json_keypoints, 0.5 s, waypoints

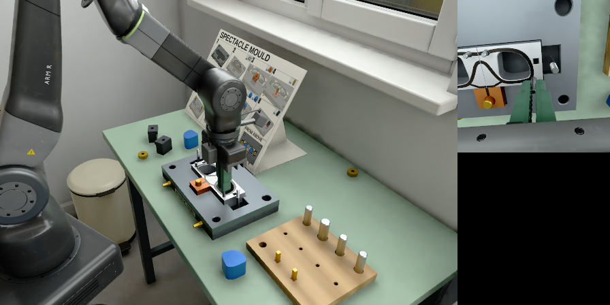R 383 -244 77, 0 0 -100, -41 -91 0, 5. Camera -166 -630 611, 69 47 -56, 56 -83 0
{"arm": {"points": [382.8, -243.3, 196.6, 388.4, -232.6, 76.6, 378.3, -255.0, 76.7]}}

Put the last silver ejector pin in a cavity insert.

{"arm": {"points": [383.3, -243.5, 173.3, 387.9, -234.9, 53.3, 379.7, -253.2, 53.4]}}
